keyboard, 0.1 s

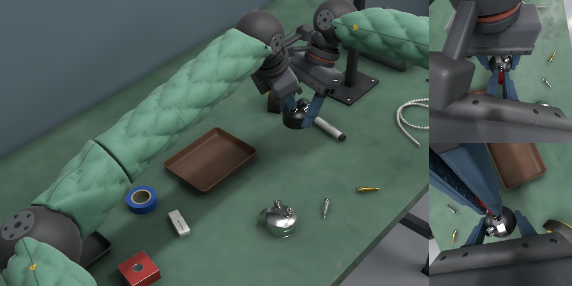R 129 763 957, -36 90 -25, -56 0 83, 59. L 109 710 937, 30 91 30, 37 18 -91, 11. Camera 863, -4 66 75, 100 6 0

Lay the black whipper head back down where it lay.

R> x6 L> a2 r7 s2 x10
